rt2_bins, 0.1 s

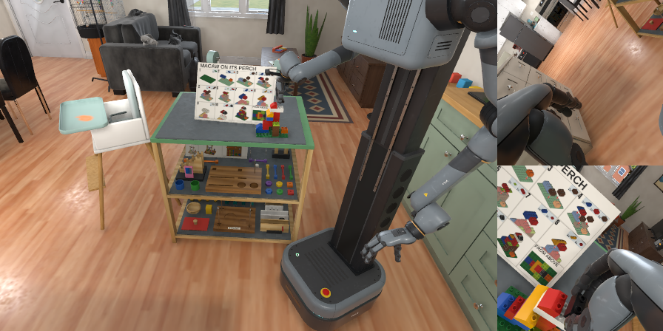R 120 -465 999, 0 -1 -100, -46 -89 1, 25, tips 16 22 124, 25 64 125, 6 64 124, -13 42 57. L 112 261 684, 20 14 -97, -85 52 -9, 96, tips 17 13 122, 29 -106 123, 6 -107 125, -18 -107 121. Base. Camera 822 603 1520, -37 -72 -59, -90 44 2

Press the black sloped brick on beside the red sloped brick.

0 126 127 127 129 127 129 227 128 128 128 128 128 128 128 128 128 128 128 128 128 128 128 128 128 128 0 128 128 128 128 128 128 128 128 128 128 128 128 128 128 128
